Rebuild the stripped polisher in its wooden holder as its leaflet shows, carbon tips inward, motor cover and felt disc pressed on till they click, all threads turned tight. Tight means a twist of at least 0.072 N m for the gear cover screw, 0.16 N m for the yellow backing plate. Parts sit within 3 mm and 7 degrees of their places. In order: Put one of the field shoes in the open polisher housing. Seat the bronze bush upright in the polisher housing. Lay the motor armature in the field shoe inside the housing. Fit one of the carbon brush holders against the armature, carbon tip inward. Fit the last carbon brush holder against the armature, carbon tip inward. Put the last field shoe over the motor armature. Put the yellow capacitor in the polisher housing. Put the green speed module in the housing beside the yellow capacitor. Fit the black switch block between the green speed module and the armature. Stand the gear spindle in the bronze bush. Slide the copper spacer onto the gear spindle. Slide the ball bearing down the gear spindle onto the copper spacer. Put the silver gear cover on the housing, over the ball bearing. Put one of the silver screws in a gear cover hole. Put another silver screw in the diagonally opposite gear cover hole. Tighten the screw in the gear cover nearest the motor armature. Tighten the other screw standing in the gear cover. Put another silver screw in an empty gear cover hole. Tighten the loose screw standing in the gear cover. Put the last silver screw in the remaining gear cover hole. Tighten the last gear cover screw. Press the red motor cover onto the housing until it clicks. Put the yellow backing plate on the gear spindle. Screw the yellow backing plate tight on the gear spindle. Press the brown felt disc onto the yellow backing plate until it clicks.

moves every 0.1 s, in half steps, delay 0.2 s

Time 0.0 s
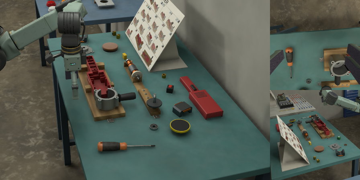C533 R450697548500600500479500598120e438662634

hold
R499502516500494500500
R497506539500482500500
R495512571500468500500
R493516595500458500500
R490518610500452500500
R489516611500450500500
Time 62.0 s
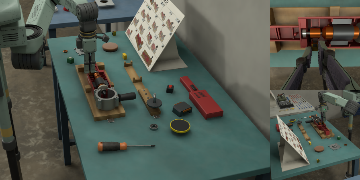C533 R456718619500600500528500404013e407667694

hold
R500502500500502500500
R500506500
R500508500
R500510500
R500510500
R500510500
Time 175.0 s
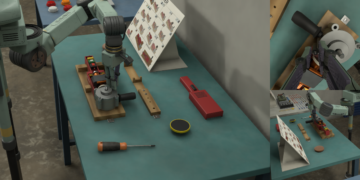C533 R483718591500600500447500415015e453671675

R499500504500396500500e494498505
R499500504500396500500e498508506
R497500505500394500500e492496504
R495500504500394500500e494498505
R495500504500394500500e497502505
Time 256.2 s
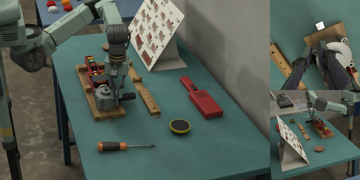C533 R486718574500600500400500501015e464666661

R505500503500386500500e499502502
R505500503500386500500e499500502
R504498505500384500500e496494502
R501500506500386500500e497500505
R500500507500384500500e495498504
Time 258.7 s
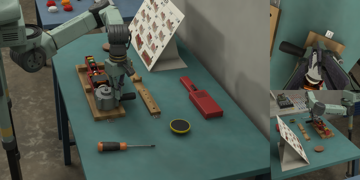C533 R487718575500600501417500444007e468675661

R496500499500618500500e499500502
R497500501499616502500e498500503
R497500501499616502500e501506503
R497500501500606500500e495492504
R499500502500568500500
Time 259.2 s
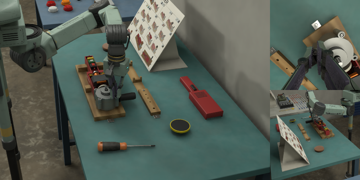C533 R486719574500600500409500542007e468675661

R500500500500528500500
hold
hold
R504500498498454499510
R505500496498408499507
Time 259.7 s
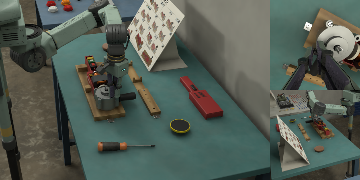C533 R485719575499600500434499575007e467674661

R507498497501384498500
R506498499500384500500e485464497
R506498499500384500500e492480497
R504500501500384500500e502504501
R506500502500384500500e498496499
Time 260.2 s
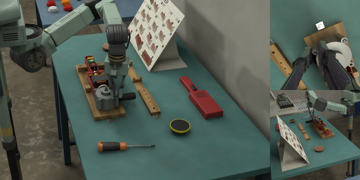C533 R486718574500600500400500503015e464666661

R505500503498384499500e499506504
R504500505500384500500e493492503
R501500506500384500500e498502503
R501500506500386500500e497498501
R501500506500384500500e499506504
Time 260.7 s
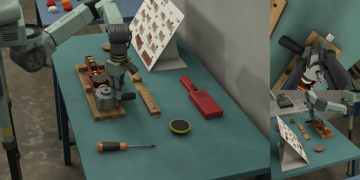C533 R488718575500600500446500416015e463666662

R501500506500384500500e495496504
R499500504500384500500e497500505
R497500505500386500500e499504504
R497500505500384500500e497502505
R495502504500382500500e497500505
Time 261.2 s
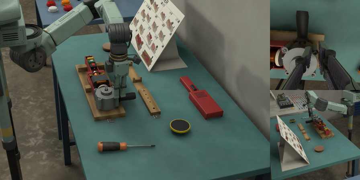C533 R488718576500600500544500410015e462666663

R496502502500398500485e498500503
R500502500500476500500
R503502499500560500500
R505500496500606500500e526550494
R505500496500616500500
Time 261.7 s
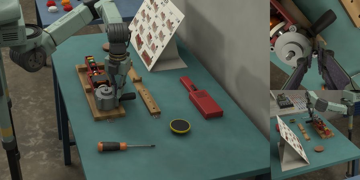C533 R487719577500600500588500453009e462667664

R503500495500618500500e515522493
R503500495500616500500
R502500494500616500500e501492496
R502500494500614500500
R499500494498614499500e497494501
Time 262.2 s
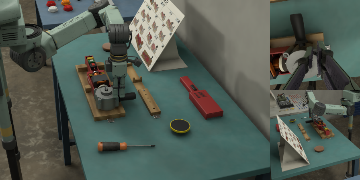C533 R488719576500600500505500400007e467675662

R499500494498618499500e502502497
R498500496500618500500e498492499
R498500496500614500500e504504498
R497500498500616500500e501500498
R497500498500616500500e503506499
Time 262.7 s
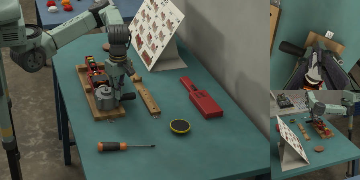C533 R487719575500600500417500444007e467675661

R496500499500614500500e499500502
R496500499500616500500e499500502
R497500501500614500500e496494502
R497500501500608500500e498498503
R499500502500570500500
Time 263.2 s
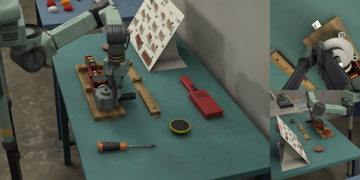C533 R486719574500600500409500541007e468675661

R500500500500528500500
hold
hold
R504500498500454500510
R505498496498408499507
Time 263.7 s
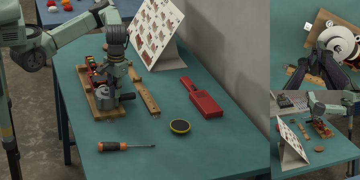C533 R485719575500600500434500575007e468675661

R507498497498384499500
R506498499500384500500
R506498499500384500500e492480497
R506498499500384500500e497492498
R506500502500386500500e499500502
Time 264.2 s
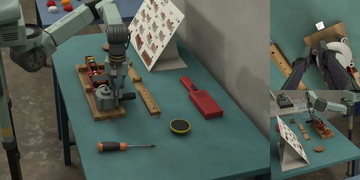C533 R486718574500600500400500502015e464667661

R504500505500384500500e501504503
R502500504500384500500e499504504
R504500505500384500500e498502503
R504500505500384500500e495496504
R501500506500386500500e499506504
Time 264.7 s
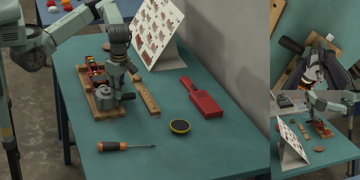C533 R488718575500600500447500415015e464666661

R498500506500386500500e494496505
R498500506500386500500e497502505
R497500505500384500500e492490504
R496500502500384500500e498500503
R495502504500384500500e492488502
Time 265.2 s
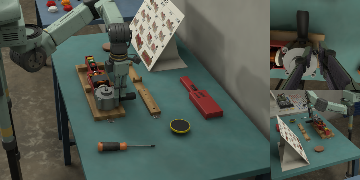C533 R488718576500600500544500410015e462666663

R496504502500400500485
R499502502500476500500
R503500499500558500500e517532500
R505500496500606500500
R505500496500616500500
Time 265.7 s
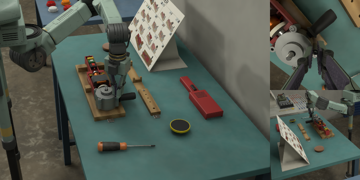C533 R487719577500600500588500453008e460663663

R505500493500618500500
R503500495500616500500e517530492
R502500494500614500500e511518495
R502500494500616500500e503500495
R501500496500614500500e502500497
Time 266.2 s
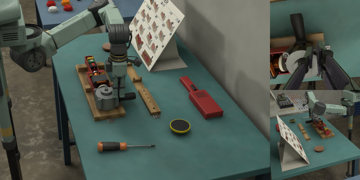C533 R487719576500600500505501400007e467674662

R499500494498616499500e499496497
R499500494498616499500e501500498
R498500496500616500500e504506498
R498500496500614500500e502504501
R497500498500614500500e501502498
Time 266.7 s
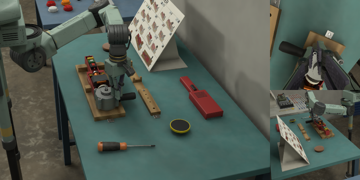C533 R487719575500600500417500444007e467674661

R497500498500616500500e499496502
R496500499500616500500e500502500
R497500501500618500500e496494502
R497500501500608500500
R499500502500570500500
